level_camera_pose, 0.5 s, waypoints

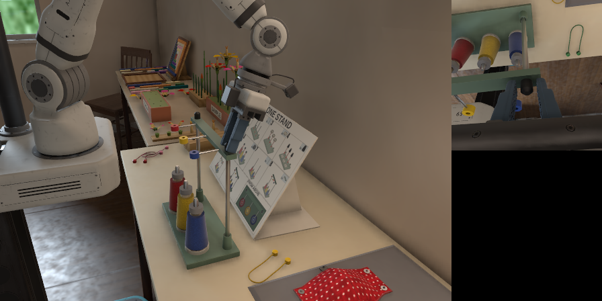R 10 290 676, -33 94 -12, 33 -1 -94, 25. Base. Camera 576, 0 41 91, 100 -1 0
R502573419467594488533499406025 B500500500

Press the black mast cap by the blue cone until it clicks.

R502568419467594488533499406029
